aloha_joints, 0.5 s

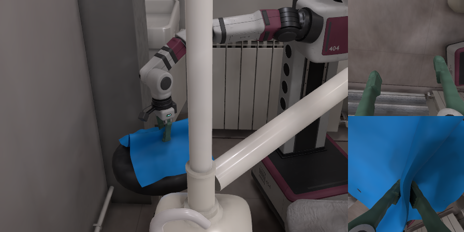R joints -39 87 47 -59 64 12, 160 -672 610, 5 2 -100, -97 -25 -5, 1. L joints 31 66 74 62 -112 -7, 411 569 704, 0 0 -100, 0 -100 0, 100. Torso joints 473. Camera 1366 -892 1446, -83 18 -52, 23 97 -4
[0.534, 1.158, 1.287, 1.077, -1.959, -0.114, 1.00, -0.676, 1.522, 0.826, -1.033, 1.125, 0.218, 0.01, 0.473]

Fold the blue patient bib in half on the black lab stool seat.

[0.533, 1.158, 1.286, 1.078, -1.958, -0.114, 1.00, -1.014, 1.697, 0.765, -0.315, 1.180, -0.036, 0.00, 0.473]
